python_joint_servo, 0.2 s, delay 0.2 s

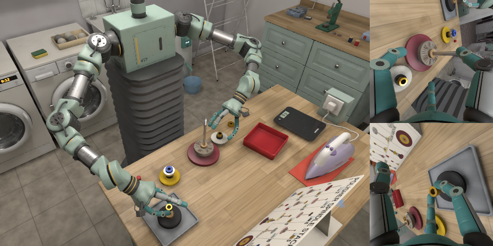R joints 58 50 -65 69 -91 50 -45, 667 -304 92, 53 52 -67, -61 -31 -73, 73, tips 0 -93 142, 12 8 150, -22 12 148. L joints 65 47 -80 100 -87 52 -54, 501 78 125, 7 -77 -64, 19 -62 76, 110, tips 0 63 147, 54 -32 147, -55 -32 147. Torso joints 475. Base. Camera 1085 -547 941, -59 44 -68, 60 80 0
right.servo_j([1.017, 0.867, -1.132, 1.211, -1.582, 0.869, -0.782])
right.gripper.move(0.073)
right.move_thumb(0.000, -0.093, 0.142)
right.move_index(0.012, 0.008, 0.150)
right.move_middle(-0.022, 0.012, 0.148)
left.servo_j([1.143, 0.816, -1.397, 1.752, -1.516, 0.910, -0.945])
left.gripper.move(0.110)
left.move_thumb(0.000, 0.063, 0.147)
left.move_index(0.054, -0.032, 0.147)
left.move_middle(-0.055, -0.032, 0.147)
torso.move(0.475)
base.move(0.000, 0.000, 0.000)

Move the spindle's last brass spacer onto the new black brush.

right.servo_j([0.941, 0.864, -1.121, 1.239, -1.618, 0.727, -0.777])
right.gripper.move(0.058)
right.move_index(0.008, 0.008, 0.148)
right.move_middle(-0.017, 0.010, 0.146)
